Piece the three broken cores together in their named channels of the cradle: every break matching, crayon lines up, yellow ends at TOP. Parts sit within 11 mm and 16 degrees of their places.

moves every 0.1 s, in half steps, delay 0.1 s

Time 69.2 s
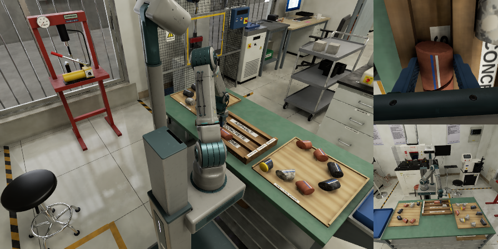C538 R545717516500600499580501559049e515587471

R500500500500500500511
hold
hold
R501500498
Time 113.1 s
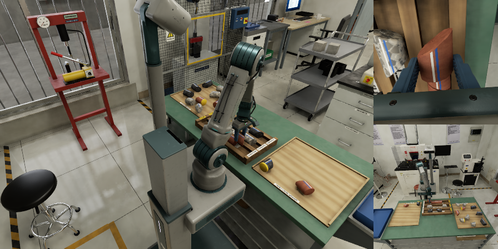C538 R570706481500600500419500441049e551574436

R497538503
R497532503
R499524502
R499514502
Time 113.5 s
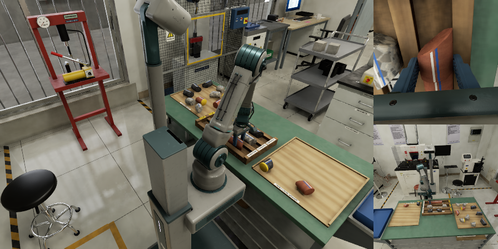C538 R570715482500600500419500441049e555578443

R499506502
hold
hold
R499502502
R499500502
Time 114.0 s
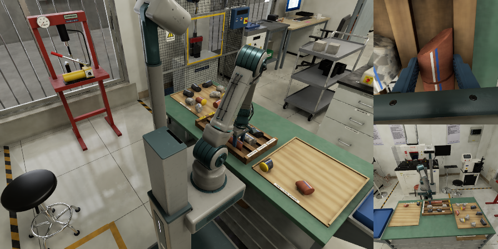C538 R570717482500600500419500441049e556579444

hold
R499500502500500500511
hold
hold
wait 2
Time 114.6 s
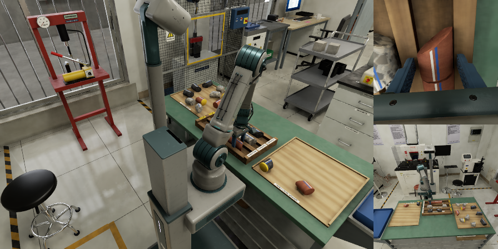C538 R569717482500600500419500441060e556579444

R501490498
R504478495
R513462482501502498500
R526452467500504500500
